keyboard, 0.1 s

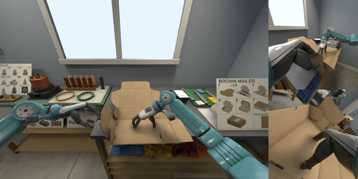R 59 444 363, -3 100 1, -100 -3 0, 96, tips 15 -12 122, 21 104 125, 4 106 125. L -176 315 283, 71 68 -20, -52 31 -80, 26, tips 15 -26 124, 21 -68 126, 4 -67 125. Base. Head 0 29. Camera 1259, 0 48 88, 100 0 0

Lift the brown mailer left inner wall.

R> x9 L> a8 r9 w2 e1 j3
